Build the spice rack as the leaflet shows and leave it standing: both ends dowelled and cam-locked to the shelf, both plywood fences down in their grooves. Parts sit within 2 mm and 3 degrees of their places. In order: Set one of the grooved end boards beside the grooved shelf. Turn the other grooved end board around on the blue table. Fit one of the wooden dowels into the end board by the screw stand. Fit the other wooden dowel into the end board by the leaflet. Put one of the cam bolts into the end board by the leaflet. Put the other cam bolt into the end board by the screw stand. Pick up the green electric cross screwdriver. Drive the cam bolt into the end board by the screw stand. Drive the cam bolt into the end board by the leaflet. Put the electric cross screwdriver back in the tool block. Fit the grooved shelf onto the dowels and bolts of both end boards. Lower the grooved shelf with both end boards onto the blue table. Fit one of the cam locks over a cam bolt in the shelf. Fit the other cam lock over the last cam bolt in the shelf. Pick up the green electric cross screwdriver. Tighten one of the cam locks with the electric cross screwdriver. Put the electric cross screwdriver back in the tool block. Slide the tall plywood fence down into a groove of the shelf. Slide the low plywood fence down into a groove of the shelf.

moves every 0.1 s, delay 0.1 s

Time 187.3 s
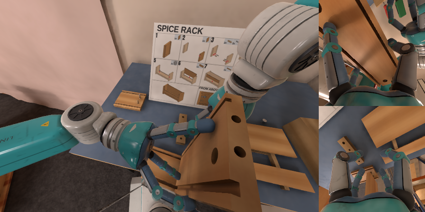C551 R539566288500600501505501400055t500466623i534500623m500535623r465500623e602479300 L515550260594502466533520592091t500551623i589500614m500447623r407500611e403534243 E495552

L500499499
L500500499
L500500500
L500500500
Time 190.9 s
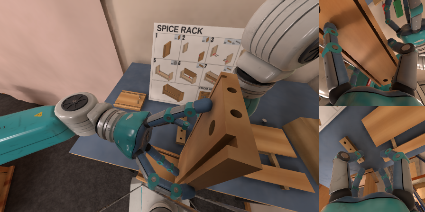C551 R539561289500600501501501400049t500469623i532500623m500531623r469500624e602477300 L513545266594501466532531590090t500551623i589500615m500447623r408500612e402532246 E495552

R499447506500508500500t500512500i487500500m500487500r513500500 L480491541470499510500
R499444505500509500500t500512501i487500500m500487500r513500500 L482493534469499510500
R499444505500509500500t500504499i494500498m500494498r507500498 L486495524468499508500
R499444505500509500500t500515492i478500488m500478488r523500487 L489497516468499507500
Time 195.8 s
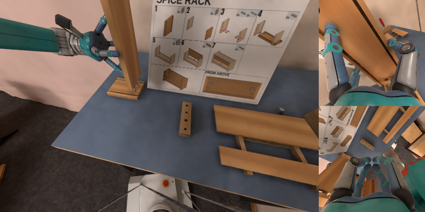C551 R539491296500600500462500408010t500488623i511500623m500512623r488500623e610451296 L477536332597499477477483404090t500551623i588500615m500448623r409500613e407500284 E495552

hold
hold
L500499500
L499500500
L500501500
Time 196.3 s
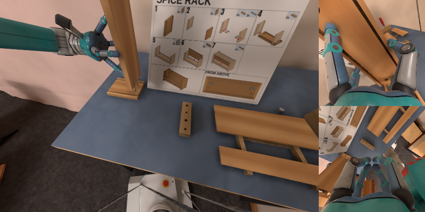C551 R539490296500600500462500408010t500488623i511500623m500512623r488500623e610451296 L477536332597499477477483404090t500551623i588500615m500448623r409500613e407500284 E495552

L500502499
L500502499
L500501499
L500501499
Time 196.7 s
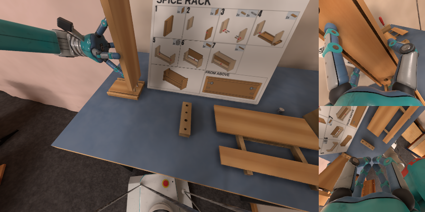C551 R539490296500600500462500408010t500488623i511500623m500512623r488500623e610451296 L477537332597499477477483404090t500551623i588500615m500448623r409500613e409501284 E495552

L500502499
L500498499
hold
L500498499
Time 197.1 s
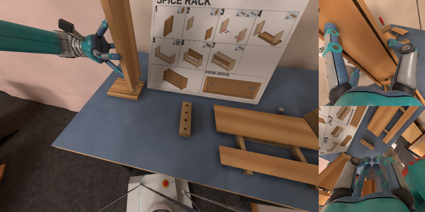C551 R539491296500600500462500408010t500488623i511500623m500512623r488500623e610451297 L477537332597499477477483404090t500551623i588500615m500448623r409500613e410501284 E495552

hold
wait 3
L500498499
L500499498
L500500498
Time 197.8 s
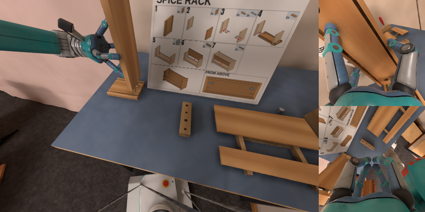C551 R539491296500600500462500408010t500488623i511500623m500512623r488500623e610451296 L477538332597499477477483404090t500551623i588500615m500448623r409500613e409501284 E495552

L500501499
L500501499
L500500499
hold
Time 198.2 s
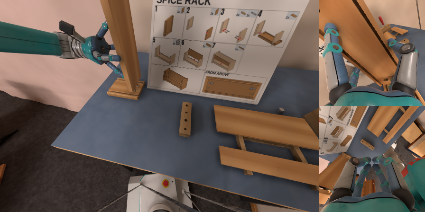C551 R539491296500600500462500408010t500488623i511500623m500512623r488500623e610451296 L477539332597499477477483404090t500551623i588500615m500448623r409500613e410501284 E495552

hold
L500498499500501501500
hold
L500499499
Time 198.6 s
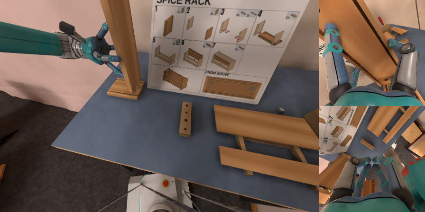C551 R539491296500600500462500408010t500488623i511500623m500512623r488500623e610451296 L477539332597499476476483405090t500551623i588500615m500448623r409500613e411501284 E495552

L500500499
L500500499
L500501499
L500502499
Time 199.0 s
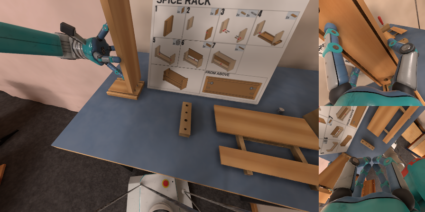C551 R539491296500600500462500408010t500488623i511500623m500512623r488500623e610451297 L477540332597500476476483404090t500551623i588500615m500448623r409500613e412502284 E495552

L500502499
L500502499
L500502499
hold
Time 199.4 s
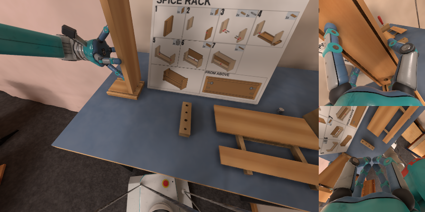C551 R539491296500600500462500408010t500488623i511500623m500512623r488500623e610451297 L477541332597499476476483404090t500551623i588500615m500448623r409500613e413503284 E495552

hold
R484498507500499500500t500503500i498500500m500497500r502500500
R467497516500497500500t500505500i496500500m500494500r505500500
R455496522500496500500t500506500 L500501499
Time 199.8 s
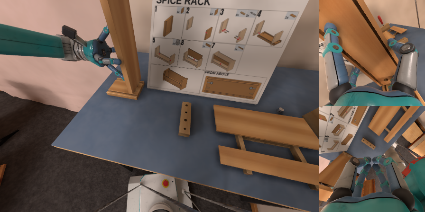C551 R534490299500600500463500407008t500489623i511500623m500511624r489500623e607451298 L477541332597500476476483404090t500551623i588500615m500448623r409500613e413503284 E495552

R450496525500496500500t500506500i495500500m500494500r505500500e450496517
R448496526500496500500t500505500i495500500m500494499r506500500e449486512
R447496526501496500500i494500500e449487508
R446496526501496500500t500506497i494500497m500492496r507500497e447493505
